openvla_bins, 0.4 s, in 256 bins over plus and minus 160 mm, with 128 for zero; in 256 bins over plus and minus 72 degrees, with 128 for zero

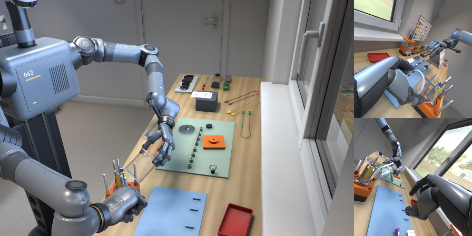R -116 252 818, 33 55 76, 54 -78 33, 18, tips 17 23 123, 26 70 125, 6 44 75, -13 40 67. L -97 135 1060, -64 74 -20, -64 -37 67, 69, tips 17 -6 124, 28 -91 125, 6 -91 125, -13 -40 62. Base. Camera 797, -3 -87 -49

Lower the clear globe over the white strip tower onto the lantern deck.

128 128 128 128 128 128 47 128 128 128 128 128 128 128 128 128 128 128 128 128 123 126 128 129 127 143 128 128 128 128 128 128 128 128 127 128 127 125 128 128 128
